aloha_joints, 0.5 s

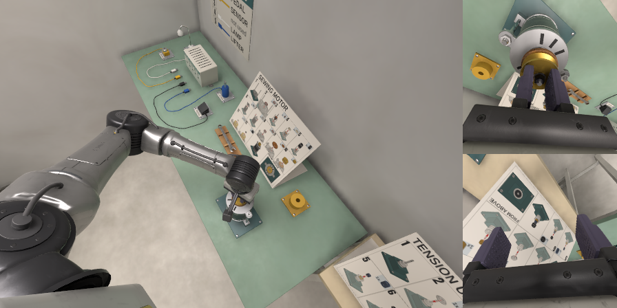R joints -22 46 25 118 52 -94 138, 326 -512 1108, 18 1 -98, -71 69 -13, 94. L joints 43 45 -75 116 53 -87 78, 387 186 1044, 0 1 -100, -19 98 1, 20. Torso joints 600. Base. Head 45 61. Camera 206 46 1731, 34 34 -88, 71 -71 0
[0.752, 0.779, -1.301, 2.024, 0.922, -1.523, 1.370, 0.22, -0.380, 0.806, 0.436, 2.054, 0.902, -1.641, 2.406, 1.00, 0.600, 0.000, 0.000, 0.000, 0.787, 1.066]

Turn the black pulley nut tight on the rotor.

[0.738, 0.776, -1.284, 2.023, 0.917, -1.532, 1.451, 0.00, -0.380, 0.806, 0.435, 2.054, 0.902, -1.641, 2.407, 1.00, 0.600, 0.000, 0.000, 0.000, 0.786, 1.066]
